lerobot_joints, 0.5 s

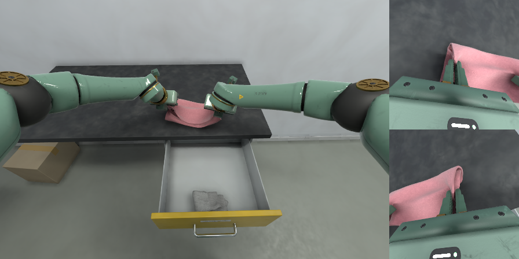R joints 91 16 -109 74 -148 66 74, 662 -95 903, 61 -4 -79, -20 -97 -11, 9. L joints 95 17 -117 63 -119 37 48, 700 102 902, 59 -21 -78, -18 -98 13, 6. Torso joints 332. Base. Head 0 49. Camera 147 0 1365, 66 0 -75, 0 -100 0
{"right_j1.pos": 91.5, "right_j2.pos": 16.1, "right_j3.pos": -108.9, "right_j4.pos": 74.0, "right_j5.pos": -148.4, "right_j6.pos": 66.4, "right_j7.pos": 73.8, "right_grip.pos": 8, "left_j1.pos": 94.6, "left_j2.pos": 17.0, "left_j3.pos": -116.9, "left_j4.pos": 63.3, "left_j5.pos": -118.6, "left_j6.pos": 36.8, "left_j7.pos": 48.2, "left_grip.pos": 5, "t1.pos": 332.2, "forward.pos": 0.0, "left.pos": 0.0, "turn_left.pos": 0.0, "pan.pos": 0.1, "tilt.pos": 48.8}

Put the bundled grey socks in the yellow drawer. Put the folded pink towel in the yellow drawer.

{"right_j1.pos": 98.3, "right_j2.pos": 29.2, "right_j3.pos": -112.0, "right_j4.pos": 99.1, "right_j5.pos": -149.2, "right_j6.pos": 70.1, "right_j7.pos": 75.6, "right_grip.pos": 5, "left_j1.pos": 102.8, "left_j2.pos": 21.7, "left_j3.pos": -119.3, "left_j4.pos": 91.4, "left_j5.pos": -138.4, "left_j6.pos": 53.5, "left_j7.pos": 74.4, "left_grip.pos": 3, "t1.pos": 332.0, "forward.pos": -0.2, "left.pos": 0.0, "turn_left.pos": 0.0, "pan.pos": 0.2, "tilt.pos": 48.8}
